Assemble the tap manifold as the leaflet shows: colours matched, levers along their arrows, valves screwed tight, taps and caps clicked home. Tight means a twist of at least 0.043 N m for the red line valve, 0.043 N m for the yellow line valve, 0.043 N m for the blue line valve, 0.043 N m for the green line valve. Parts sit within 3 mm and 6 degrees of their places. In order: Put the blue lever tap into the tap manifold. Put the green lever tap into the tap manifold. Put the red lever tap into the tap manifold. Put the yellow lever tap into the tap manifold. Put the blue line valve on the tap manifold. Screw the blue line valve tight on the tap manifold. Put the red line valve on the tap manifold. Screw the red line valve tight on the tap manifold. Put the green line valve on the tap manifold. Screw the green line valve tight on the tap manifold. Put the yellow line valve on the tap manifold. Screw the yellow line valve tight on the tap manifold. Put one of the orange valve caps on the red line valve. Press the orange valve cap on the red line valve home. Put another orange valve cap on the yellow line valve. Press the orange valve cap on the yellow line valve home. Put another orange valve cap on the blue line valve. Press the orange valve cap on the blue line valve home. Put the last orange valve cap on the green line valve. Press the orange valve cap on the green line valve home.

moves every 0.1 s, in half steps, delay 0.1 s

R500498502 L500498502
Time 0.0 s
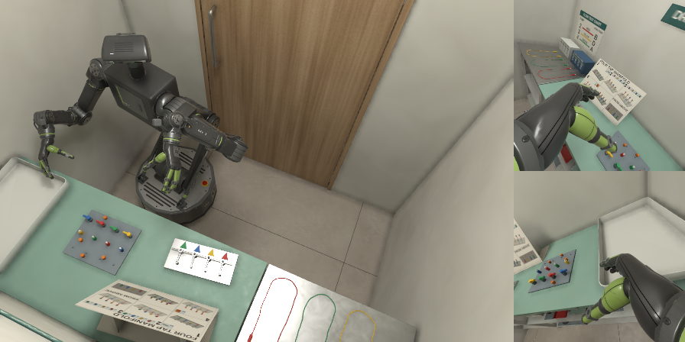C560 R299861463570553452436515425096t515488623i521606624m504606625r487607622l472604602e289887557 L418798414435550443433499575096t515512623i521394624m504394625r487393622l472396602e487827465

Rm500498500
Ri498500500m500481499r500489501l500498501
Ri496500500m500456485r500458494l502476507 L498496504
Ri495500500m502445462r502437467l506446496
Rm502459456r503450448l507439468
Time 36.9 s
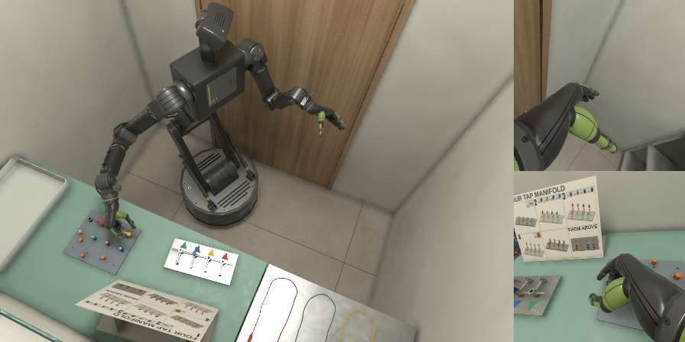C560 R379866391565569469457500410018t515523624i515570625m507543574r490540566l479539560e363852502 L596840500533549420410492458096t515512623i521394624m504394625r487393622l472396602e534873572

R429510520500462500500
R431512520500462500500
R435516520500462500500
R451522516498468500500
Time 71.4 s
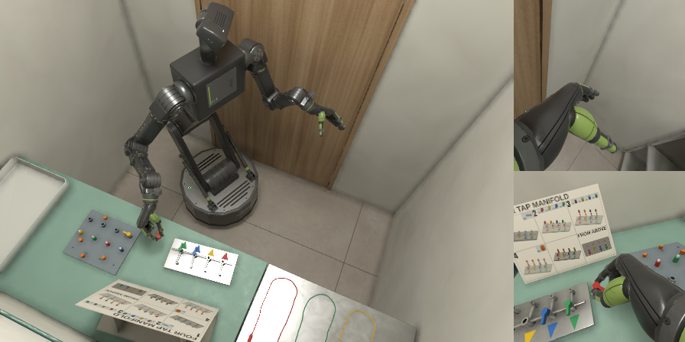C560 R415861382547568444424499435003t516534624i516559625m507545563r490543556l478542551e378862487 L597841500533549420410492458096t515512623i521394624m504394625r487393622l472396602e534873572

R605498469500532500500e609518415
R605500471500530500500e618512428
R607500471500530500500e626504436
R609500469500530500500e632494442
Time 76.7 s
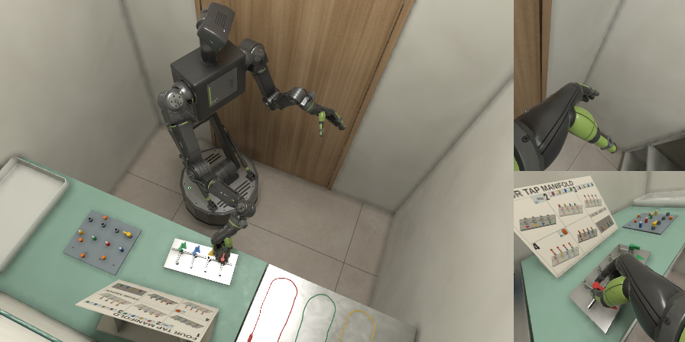C560 R476871363506569427401496489003t516534624i516559625m507545563r490543556l478542551e448855456 L597841500533549420410491458096t515512623i521394624m504394625r487393622l472396602e534873573

hold
hold
R500504502500502500500t503525490i504477490
R500512502500504500500t505533484i506469483
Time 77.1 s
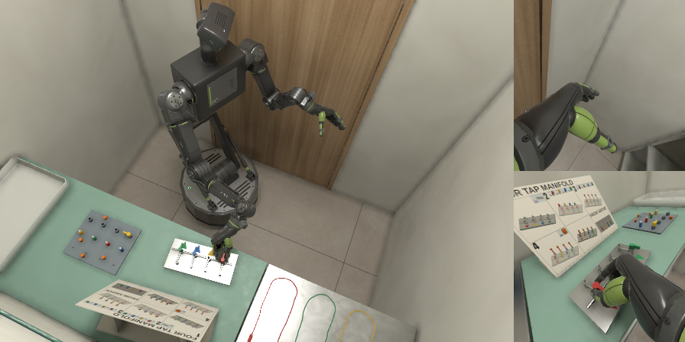C560 R476872363506569427401496489003t516534624i516559625m507545563r490543556l478542551e448855456 L597841500533549420410491458096t515512623i521394624m504394625r487393622l472396602e534873573

R500516502t505534483i507468483
R500516502t504534484
R498516500i507467483
R498520500t503533484
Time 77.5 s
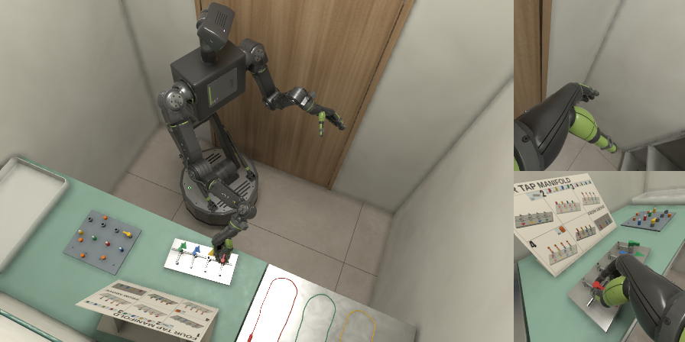C560 R476874363504568427400496491002t517535624i516559625m507545563r490543556l478542551e449855456 L597841500533549420410491458096t515512623i521394624m504394625r487393622l472396602e534873573

R498522500
hold
R498512500
R498502502
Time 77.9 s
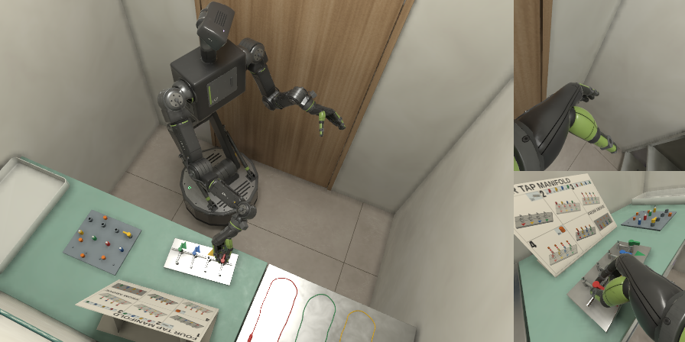C560 R476875363504567426401496491002t518535624i516559625m507545563r490543556l478542551e449855456 L597841501533549419410491458096t515512623i521394624m504394625r487393622l472396602e534873573

R498496504
R498492504
R498490506500500500500
R498490506
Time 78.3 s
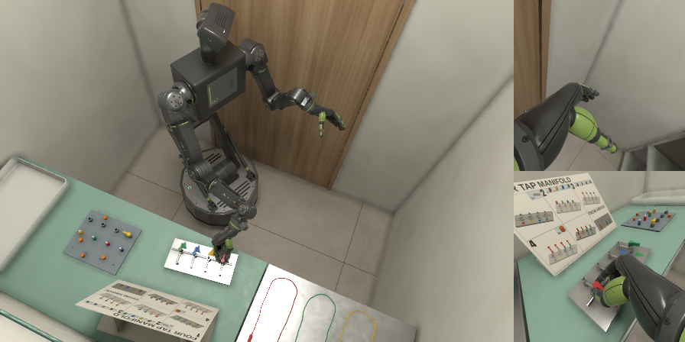C560 R476874363504569428401496491002t516535624i516559625m507545563r490543556l478542551e449855456 L597841500533549420410491458096t515512623i521394624m504394625r487393622l472396602e534873572

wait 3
R498494504t501518494i503482493
R498498504t500501500i500499500
Rt500498500i500502500
R500496502t500497500i499504500
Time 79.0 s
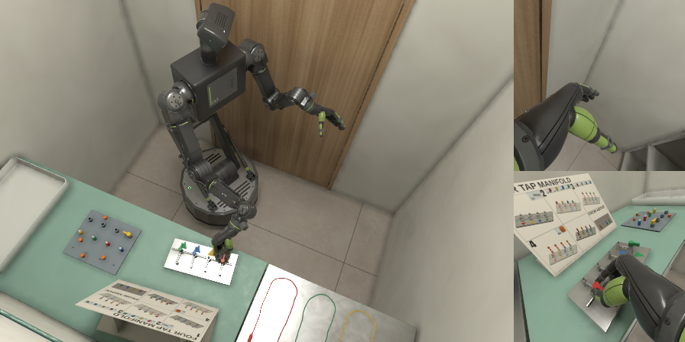C560 R476874363504569427401496490003t516534624i516559626m507545563r490543556l478542551e449856456 L597841500533549420410491458096t515512623i521394624m504394625r487393622l472396602e534873573

R500494502t500491499i500510499m500500502r500499502l500499501
R498488502t499490499i499511499m500497504r500498505l501498505
R492474504500496500500t499493500i500506500m500499507r500499504l500499503e486500494
R478458507500490500500t500498500m500500506r500497504l501498503
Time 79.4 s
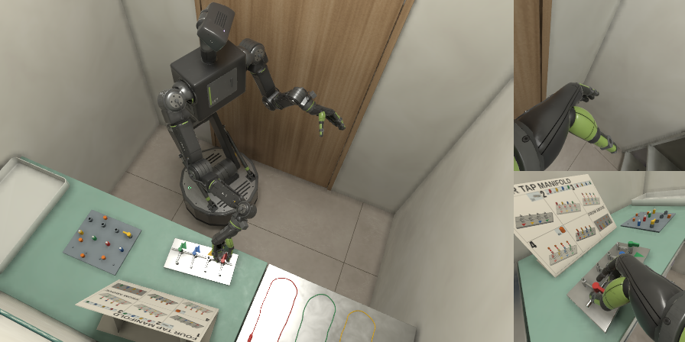C560 R476873363504568427401496491016t516525624i515568625m507544565r490542558l478541553e449855456 L597841500533549420410491458096t515512623i521394624m504394625r487393622l472396602e534873573

R444458514500480500500t500501500m500501506r500498504l501498503
R411468523500470500500t500501500m500500505
R393478529500464500500m500500502l500500502
R389484531500462498500m500500502r500500502l500500501e355530535
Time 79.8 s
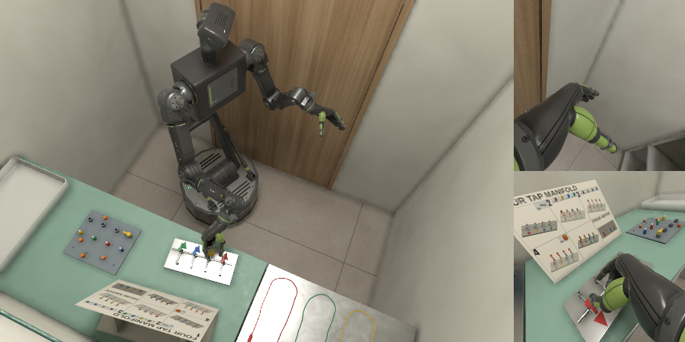C560 R466866366514569429403496477018t515524624i515570625m507543573r490540564l479538557e434862458 L597841500533549419410491458096t515512623i521394624m504394625r487393622l472396602e534873573

R389490531500462500500l500500501e349516541
R391492529500462500500r500501501l500500501e352502549
R393496529500462500500r500501501e358488560
R393496531500462500500l500501501
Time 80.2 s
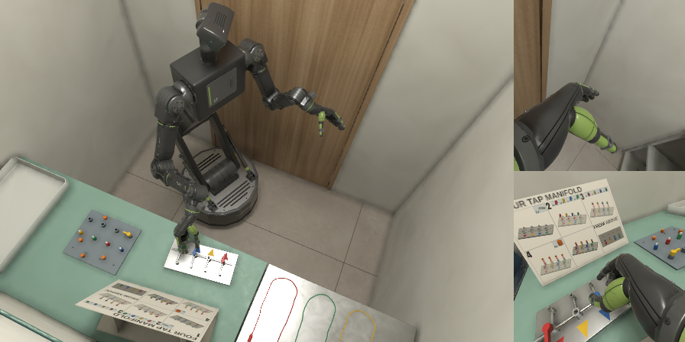C560 R443864372534569437413497450018t515524624i515570625m507543574r490540566l479538559e402866467 L597841500533549420410491458096t515512623i521394624m504394625r487393622l472396602e534874573

R393498531500464500500
R395502529500464500500
R395504529502462500500
R395506531502462500500e402430573
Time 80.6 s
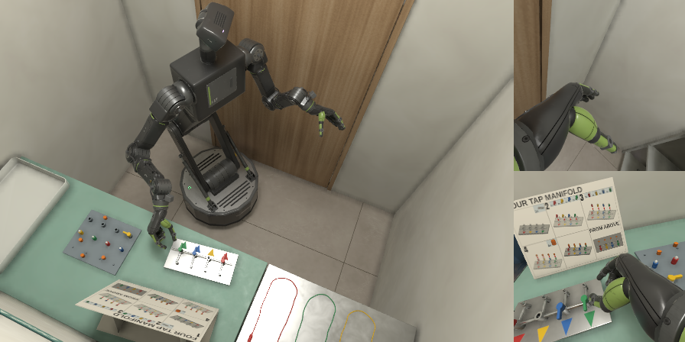C560 R420864379551569449430498428018t515524624i515570625m507543574r490540566l478539560e376859483 L597841500533549420410491458096t515512623i521394624m504394625r487393622l472396602e534873573

R399506529500464498500
R403508527500466498500e434426550
R405508525502466500500e461452537
R409510525502468500500e489486522
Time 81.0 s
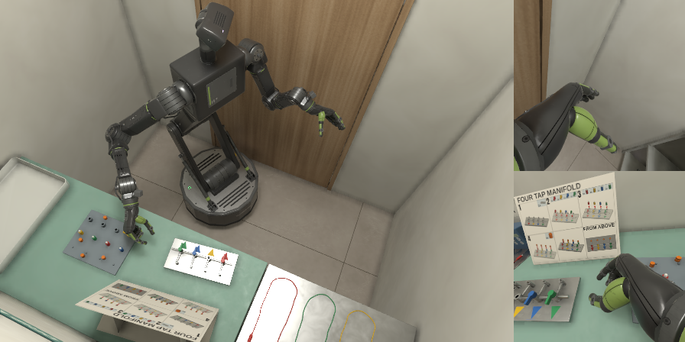C560 R398866385563569465452499412018t515524624i515570625m507543574r490540566l478539560e357844496 L597840500533549419410492458096t515512623i521394624m504394625r487393622l472396602e534873572

R411514525500466498500e502504508
R411516525500466498500
R425520522500468500500
R451522516498476500500
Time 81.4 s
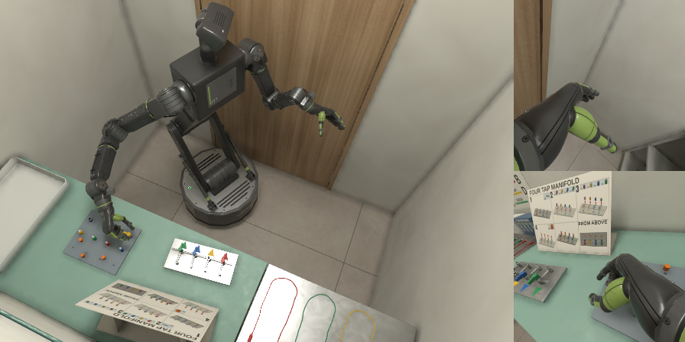C560 R377869390570569481474501403018t515524624i515570625m507543574r490540566l478539560e356842498 L597841500533549420410491458096t515512623i521394624m504394625r487393622l472396602e534873573

R474518511498484500500
R492508506
R500502502
hold
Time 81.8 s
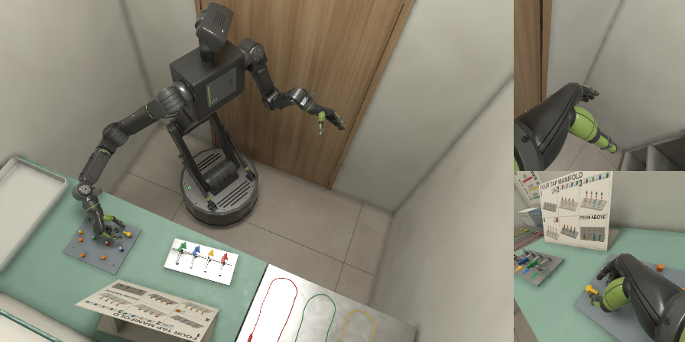C560 R370873393573568490486500401018t515524624i515570625m507543574r490540566l478539560e357843495 L596840500533549420410492458096t515512623i521394624m504394625r487393622l472396602e534873573

hold
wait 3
R504496502
hold
R504498502
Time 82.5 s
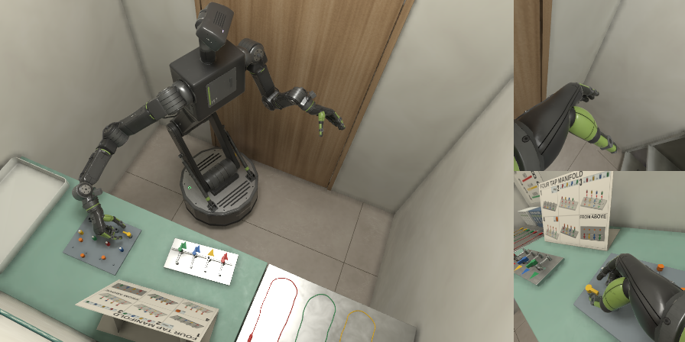C560 R370873393572568490486500401018t515524624i515570625m507543574r490540566l478539560e357843495 L597840500533549420410492458096t515512623i521394624m504394625r487393622l472396602e534873573

hold
R502498500
R504498500t500504500i500496500
R514508498500498502500t500508498i501491498m500501499r500500499l501500499
R524518497t500503500i500497500m500501500r500499500l501500500
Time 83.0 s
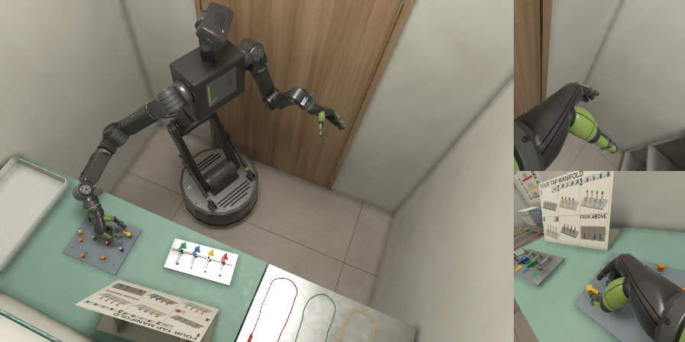C560 R371874393572568490486500401017t515524624i515569625m507543574r490540566l478539560e357843495 L597840500533549420410492458096t515512623i521394624m504394625r487393622l472396602e534873572

R526520497500498500500t500509498i501490498m500500499r500500499l500500499
R520516499t499498501i499502501m499500501r500500501l500500501
R512508500t501507499i501493498m500500499r500500499l500500499
R506502502t500495501i499506501m500500501r500500501l500500501
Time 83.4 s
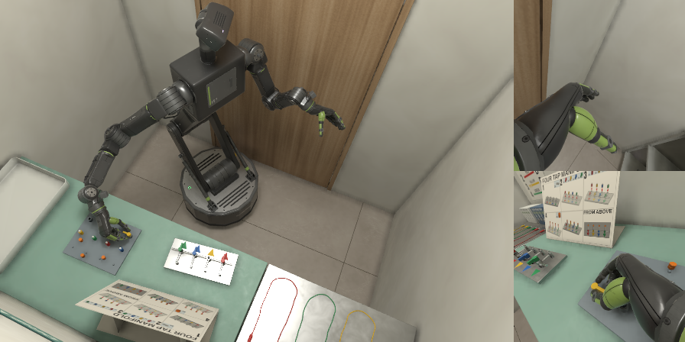C560 R375878392572569491488500401006t515532623i516561624m506543574r490540566l479539559e359845494 L597841500533549420410492458096t515512623i521394624m504394625r487393622l472396602e534873572

Rt500496501
hold
hold
Rt500506500i500496500
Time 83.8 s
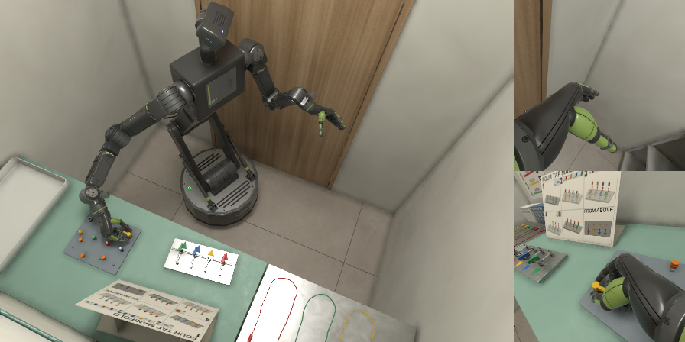C560 R376879392572569491488500401013t515527624i515566625m507544575r490540567l478539560e359845494 L597840500533549420410492458096t515512623i521394624m504394625r487393622l472396602e534873572

R502498500
Ri500495500
Rt500504500i501495500r500500499
Rt500499500i501495500
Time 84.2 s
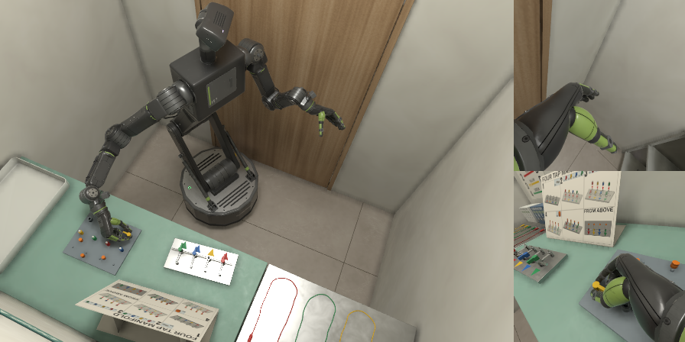C560 R376879392572569491488500401006t515532624i515562625m507544575r490540567l478539560e359845494 L597841500533549420410492458096t515512623i521394624m504394625r487393622l472396602e534873572

Rt500502499i500498499
Rt501509497i501493497m500500498r500500498l501500498
Rt502516495i502488496m500500497r500500497
R502496502t501516495i502486495m500500497r500500497l501500497
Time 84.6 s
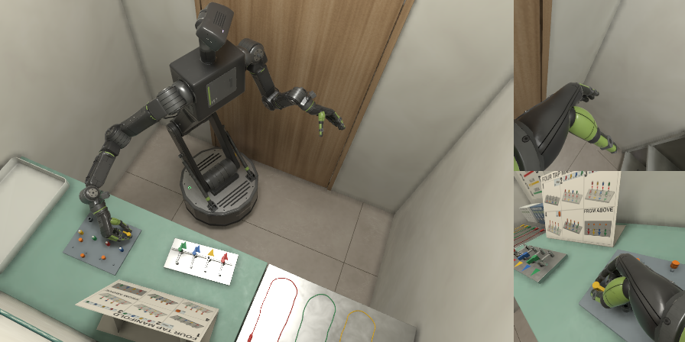C560 R376879392572569491488500401004t515533624i516560625m507544574r490540565l479539559e359845494 L597841500533549420410492458096t515512623i521394624m504394625r487393622l472396602e534873572

R502486502t501515495m500500497r500500497
R502474502m500500497r500500497l501500497
R502466502m500500497r500500497
R502464502m500500497r500500497l500500498
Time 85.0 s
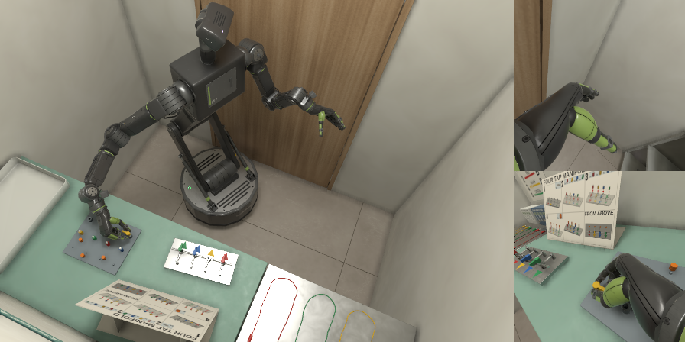C560 R376875392572569491488500401003t515534624i516560625m507544570r490540561l479539556e358845494 L597841500533549420410492458096t515512623i521394624m504394625r487393622l472396602e534873572

R502474502m500500497r500501497l500500498
R502488502
Rm500500497r500501498l500501498
R502496500
Rm500500497r499501498
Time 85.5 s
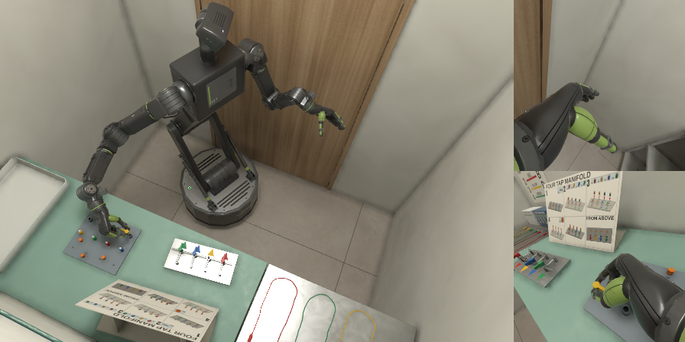C560 R376871392572569491488500401003t515534624i516560625m507544566r490541558l479540553e357843495 L597841500533549420410492458096t515512623i521394624m504394625r487393622l472396602e534873572

hold
R500498502t502515495m500501498r499501499l500501499
hold
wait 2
R516482499502510500500
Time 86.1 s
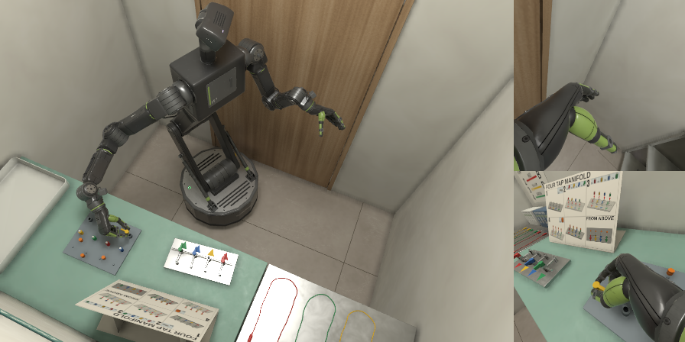C560 R376871392572569491488500401003t515534624i516560625m507545563r490542556l478541551e357843495 L597840500533549420410492458096t515512623i521394624m504394625r487393622l472396602e534873572

R532468495502520502500
R554464490500528502500e483478523
R572470486498534500500e493492516
R583476483498536500500e512518500
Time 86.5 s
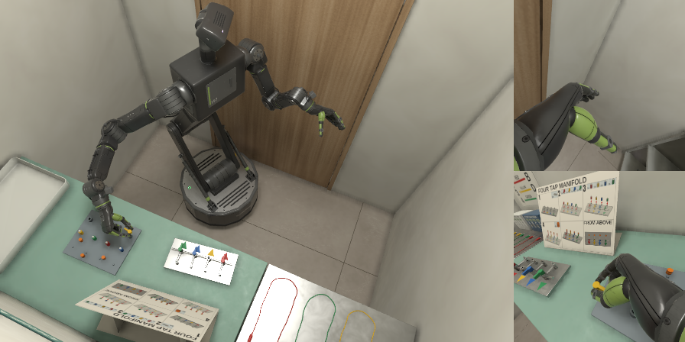C560 R382867390570570482475501403003t515534624i516560625m507545563r490542556l478541551e355840498 L597840500533549420410492458096t515512623i521394624m504394625r487393622l472396602e534873572

R583480481498538500500e524536485
R583484479500538500500e535546471
R581486479498538500500
R581488479498538500500
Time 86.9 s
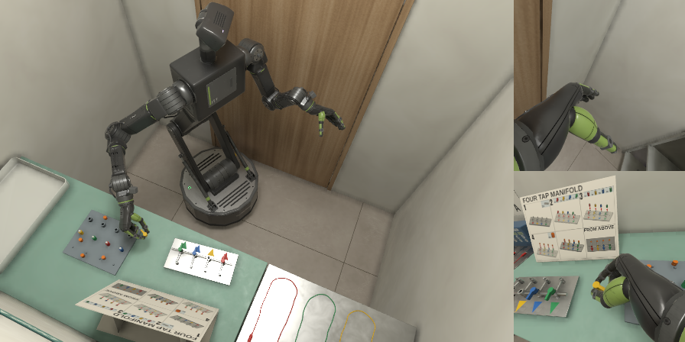C560 R400863386562570465451500413003t515534624i516560625m507545563r490542556l478541551e359846496 L597841500533549420410492458096t515512623i521394624m504394625r487393622l472396602e534873572

R581492479498538500500
R583492479500538500500
R583494479500538500500
R581496479498536500500
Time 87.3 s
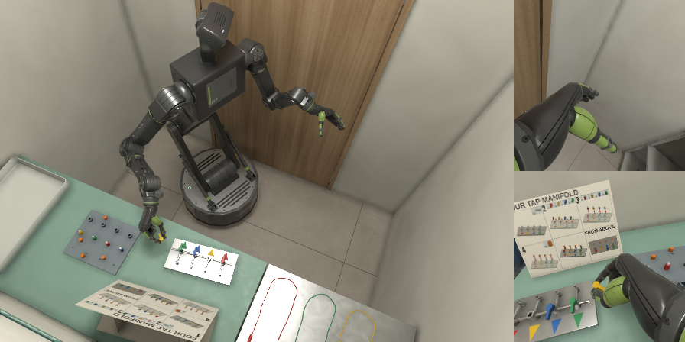C560 R417862380550570449429499430003t515534624i516560625m507545563r490542556l478541551e374858483 L597841500533549420410492458096t515512623i521394624m504394625r487393622l472396602e534873572

R583498479498536500500e592522427
R585498481500536500500e602516429
R585500481500536500500e614510438
R585504481500536500500e622504446
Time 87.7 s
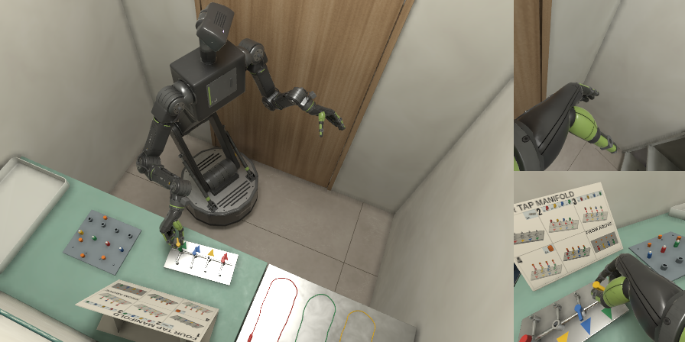C560 R435862375534569437413499452003t515534624i516560625m507545563r490542556l478541551e394863468 L597841500533549420410492458096t515512623i521394624m504394625r487393622l472396602e534874572

R585506481500536500500e624498454
R583510481500534500500e621490462
R579514480500534500500e617480470
R560518486498528500500
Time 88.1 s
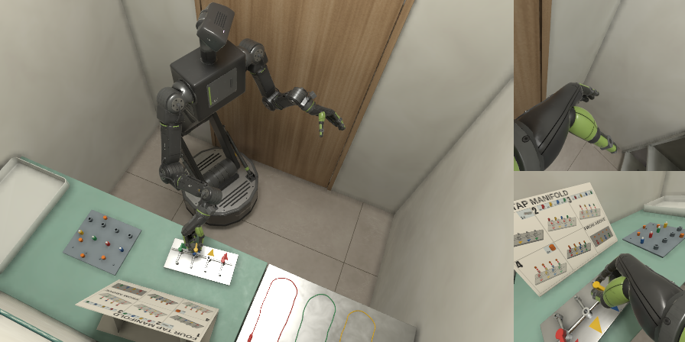C560 R452864370516569430403498476003t515534624i516560625m507545563r490542556l478541551e420863458 L597841500533549420410491458096t515512623i521394624m504394625r487393622l472396602e534874572

R540520491498520500500
R520516497500510500500
R506506500500504500500
hold
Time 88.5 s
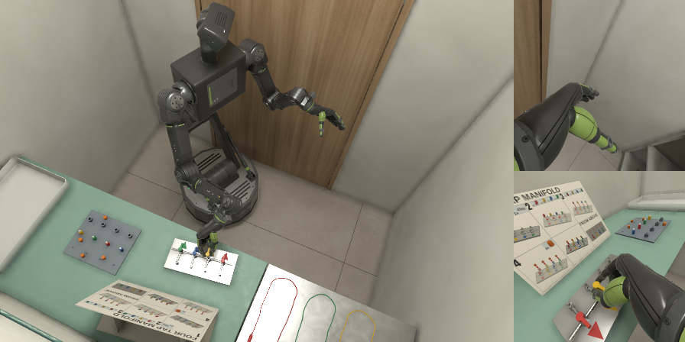C560 R462868367504569428400497492003t515534624i516560625m507545563r490542556l478541551e435860456 L597841500533549420410491458096t515512623i521394624m504394625r487393622l472396602e534873573

hold
hold
hold
hold
hold
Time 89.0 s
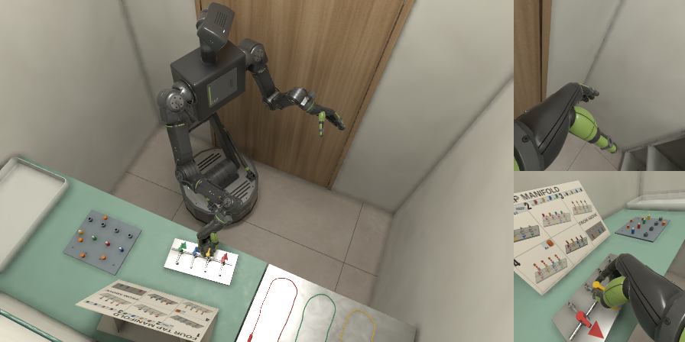C560 R462868367504569428400497493003t515534624i516560625m507545563r490542556l478541551e435860456 L597841500533549420410491458096t515512623i521394624m504394625r487393622l472396602e534873573

R496498502
hold
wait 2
R498500502
R498504502
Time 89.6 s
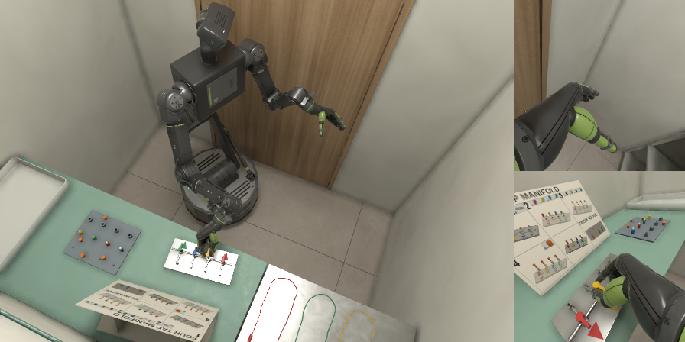C560 R462868367504569428400497493003t515534624i516560625m507545563r490542556l478541551e435860456 L597841500533549420410491458096t515512623i521394624m504394625r487393622l472396602e534873573

R498508502
R500508502
R500508502
R500510502
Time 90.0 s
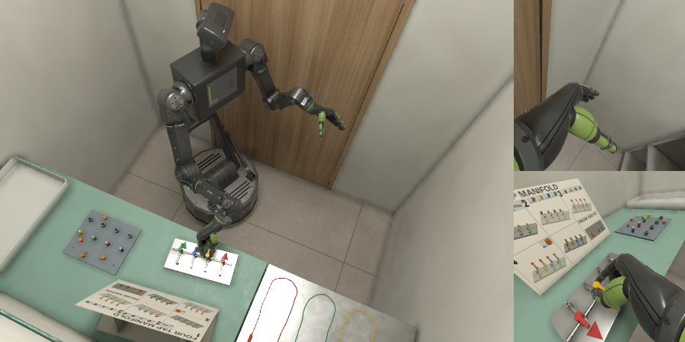C560 R461870367504569428400497493003t515534624i516560625m507545563r490542556l478541551e435860456 L597841500533549420410491458096t515512623i521394624m504394625r487393622l472396602e534873573

R500508502
R498506504502500500500
hold
hold
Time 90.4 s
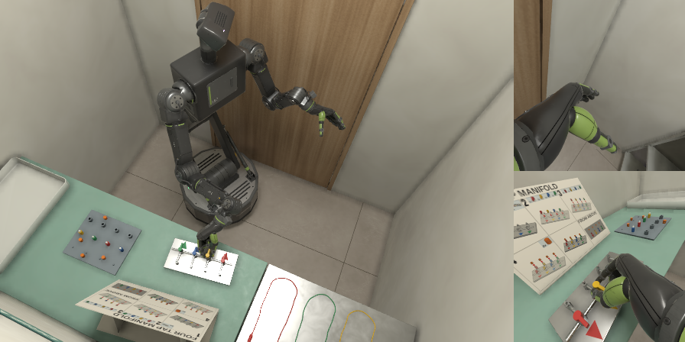C560 R461871367504569427400497493003t516534624i516559625m507545563r490542556l478541551e435860457 L597841500533549420410491458096t515512623i521394624m504394625r487393622l472396602e534873573

R500506502
hold
hold
R498496502
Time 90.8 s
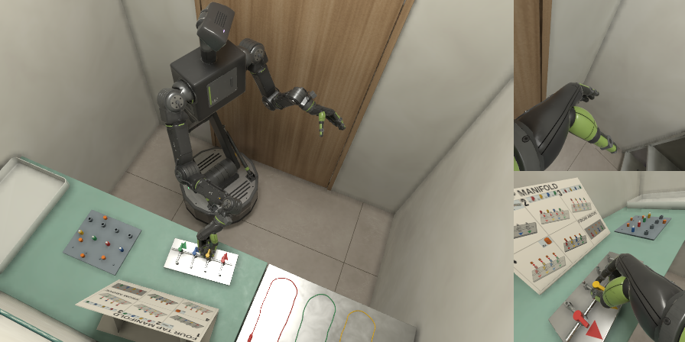C560 R461871367503569427400497493003t516534624i516559625m507545563r490542556l478541551e435860457 L597841500533549420410491458096t515512623i521394624m504394625r487393622l472396602e534873573

R498490502
R500488502
R500490502
hold
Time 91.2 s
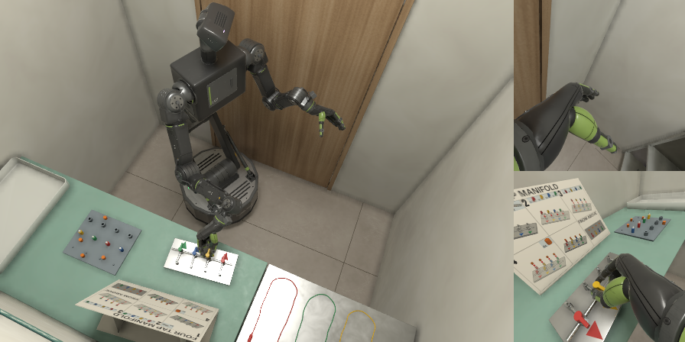C560 R461870367503569428400497493003t516534624i516560625m507545563r490542556l478541551e435860456 L597841500533549420410491458096t515512623i521394624m504394625r487393622l472396602e534873573

R498494502
hold
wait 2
R500498502500500502500
R502500502500498502500
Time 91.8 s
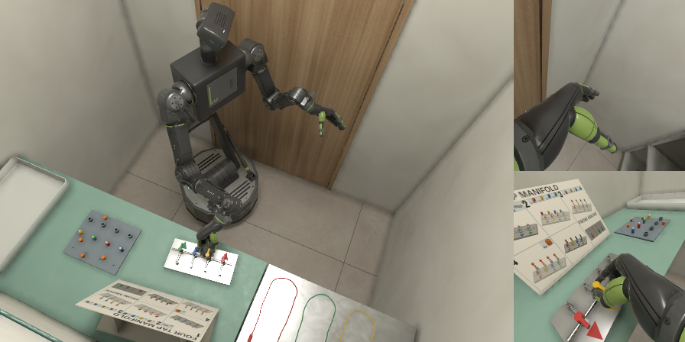C560 R461869367504569428400497493003t516534624i516560625m507545563r490542556l478541551e435860456 L597841500533549420410491458096t515512623i521394624m504394625r487393622l472396602e534873573

hold
R500502502
R498506502
R498510502
